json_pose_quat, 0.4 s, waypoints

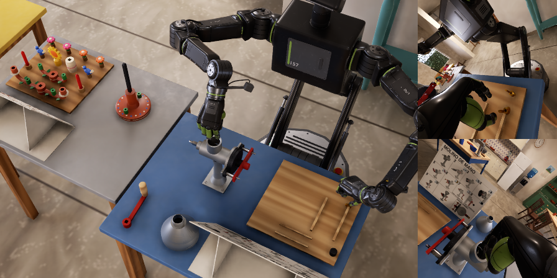R 551 -123 1069, 0 6 -100, 99 15 1, 0, tips 21 44 80, 17 48 125, 6 44 74, -10 40 67, -22 38 60. L 440 322 873, 0 -17 -98, 63 77 -14, 34, tips 15 -22 125, 24 -71 125, 6 -71 125, -10 -40 66, -21 -39 59. Base. Camera 1481 428 2475, -51 -32 -80, -49 87 -3
{"right": {"position": [0.551, -0.123, 1.069], "rotation": [0.018, -0.651, -0.758, -0.023], "gripper": 0.000, "thumb": [0.021, 0.044, 0.080], "index": [0.017, 0.048, 0.125], "middle": [0.006, 0.044, 0.074], "ring": [-0.010, 0.040, 0.067], "little": [-0.022, 0.038, 0.060]}, "left": {"position": [0.440, 0.322, 0.873], "rotation": [0.028, 0.332, 0.939, -0.082], "gripper": 0.034, "thumb": [0.015, -0.022, 0.125], "index": [0.024, -0.071, 0.125], "middle": [0.006, -0.071, 0.125], "ring": [-0.010, -0.040, 0.066], "little": [-0.021, -0.039, 0.059]}, "base": [0.000, 0.000, 0.000]}

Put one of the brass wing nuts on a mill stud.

{"right": {"rotation": [0.018, -0.651, -0.758, -0.024], "thumb": [0.022, 0.045, 0.081], "index": [0.017, 0.047, 0.124], "ring": [-0.010, 0.040, 0.066], "little": [-0.022, 0.038, 0.059]}, "left": {"position": [0.437, 0.329, 0.863], "rotation": [0.005, 0.437, 0.899, -0.011], "thumb": [0.015, -0.022, 0.124]}}
